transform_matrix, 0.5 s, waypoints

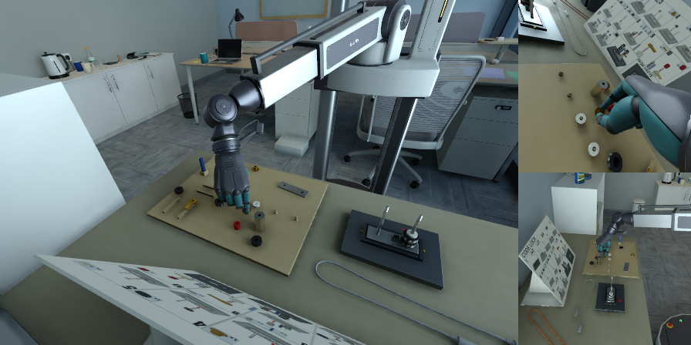R 724 -155 42, -5 7 -100, 81 58 0, 0, tips 16 40 122, 16 63 122, 7 33 78, -8 29 68, -17 31 59. Base. Camera 1068 87 443, -70 -40 -59, -46 89 -6
matrix: -0.582 0.812 -0.049 0.724 0.809 0.584 0.068 -0.155 0.083 0.000 -0.997 0.042; gripper: 0.000; thumb: 0.016 0.040 0.122; index: 0.016 0.063 0.122; middle: 0.007 0.033 0.078; ring: -0.008 0.029 0.068; little: -0.017 0.031 0.059
base: 0.000 0.000 0.000

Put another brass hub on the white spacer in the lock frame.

matrix: -0.562 0.825 -0.048 0.712 0.822 0.564 0.071 -0.078 0.086 0.001 -0.996 0.103; thumb: 0.016 0.047 0.119; index: 0.017 0.057 0.121; middle: 0.007 0.033 0.073; ring: -0.008 0.029 0.064; little: -0.016 0.031 0.059
